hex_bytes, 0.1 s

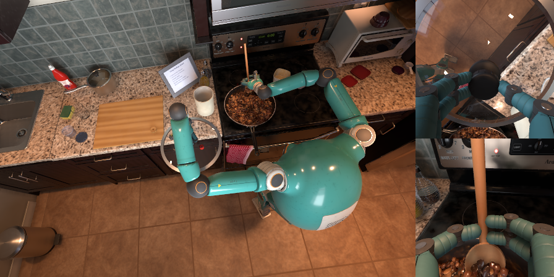R 175 990 888, -24 45 86, 96 -1 28, 4, tips 0 -13 130, 12 9 131, -12 9 131. L -165 881 431, 1 100 0, -69 1 73, 33, tips 0 26 145, 12 -24 146, -12 -24 146. Base. Camera 1124, -7 90 43, 100 8 0

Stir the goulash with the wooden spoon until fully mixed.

800800800800800800FFF800800800800800800800800800800800800800800800DBB800800800800800800800800800800800800
